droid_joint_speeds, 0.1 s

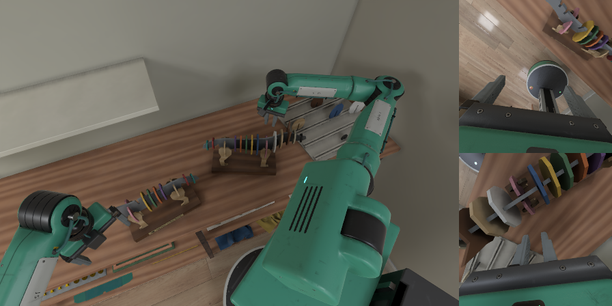R joints 101 87 -94 124 -86 96 -68, 422 -444 227, 1 -1 -100, 97 26 0, 22. L joints 117 55 -91 115 -66 102 -118, 477 252 380, -1 0 -100, 0 -100 0, 110. Torso joints 633. Base. Camera 122 159 994, 37 -41 -83, -78 -62 -4

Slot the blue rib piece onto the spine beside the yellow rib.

[-0.13, 0.47, 0.06, -0.19, -0.13, 0.07, -0.25, 0.80, 0.00, 0.00, 0.00, 0.00, 0.00, 0.00, 0.00, 0.00, 0.000, 0.000, 0.000, 0.00]
